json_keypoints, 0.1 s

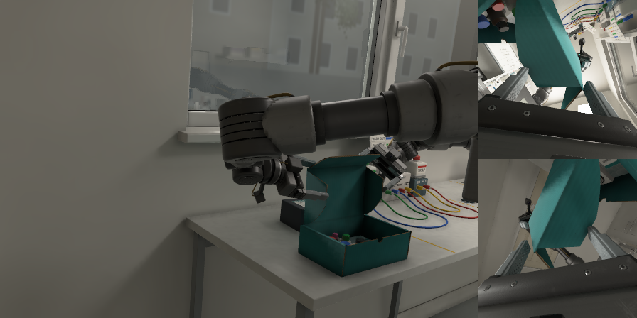R 493 -51 1010, -18 95 -26, -75 -30 -58, 101. L 502 165 1009, -18 -96 -19, 75 -26 61, 97. Base. Camera -233 972 1248, 79 -59 -18, -59 -80 7
{"right": {"points": [514.1, -165.4, 1041.4, 538.4, -33.3, 1045.8, 447.0, -69.7, 974.9]}, "left": {"points": [523.5, 280.2, 1032.0, 545.2, 149.1, 1044.4, 458.1, 179.9, 973.0]}, "base": [0.0, 0.0, 0.000]}

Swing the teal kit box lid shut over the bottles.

{"right": {"points": [509.9, -166.0, 1038.0, 528.9, -35.3, 1040.8, 448.1, -68.7, 973.6]}, "left": {"points": [518.6, 280.7, 1030.2, 535.9, 151.1, 1040.4, 459.4, 178.8, 972.8]}}
